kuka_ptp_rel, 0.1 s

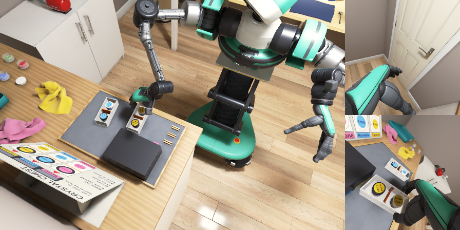R joints 121 51 -124 103 75 -100 131, 494 -333 80, -6 -2 -100, 10 -100 2, 53, tips 15 12 124, 24 80 125, 6 80 125, -10 42 56, -22 42 51. L joints 70 73 -36 133 53 -97 134, 500 280 294, 66 -37 -65, -36 -92 17, 96, tips 15 12 123, 21 -106 124, 4 -106 125, -13 -107 122, -28 -104 102. Torso joints 237. Base. Camera 963 56 976, -47 -24 -85, -45 89 0

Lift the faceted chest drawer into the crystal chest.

R: PTP_REL {A1 -0.25, A2 -0.19, A3 0.02, A4 -0.30, A5 -0.06, A6 0.17, A7 0.00}
R: GRIP(38.1)
